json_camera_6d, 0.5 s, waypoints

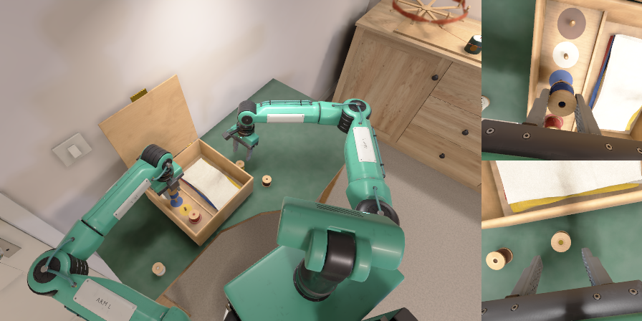R 5 -30 1149, -9 68 73, -75 -53 40, 59. L -246 114 997, 2 58 82, 66 -62 42, 36. Base. Camera 1019, -2 -58 -82
{"right": {"position": [0.005, -0.030, 1.149], "rotation": [-0.653, 0.510, -0.559, -0.751, -0.528, 0.396], "gripper": 0.059}, "left": {"position": [-0.246, 0.114, 0.997], "rotation": [-0.751, -0.531, 0.393, 0.660, -0.623, 0.420], "gripper": 0.036}, "base": [0.000, 0.000, 0.000]}

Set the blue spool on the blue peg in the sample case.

{"right": {"position": [0.003, -0.023, 1.156], "rotation": [-0.654, 0.510, -0.559, -0.751, -0.529, 0.396], "gripper": 0.059}, "left": {"position": [-0.246, 0.119, 1.000], "rotation": [-0.752, -0.530, 0.391, 0.658, -0.623, 0.422], "gripper": 0.031}, "base": [0.000, 0.000, 0.000]}
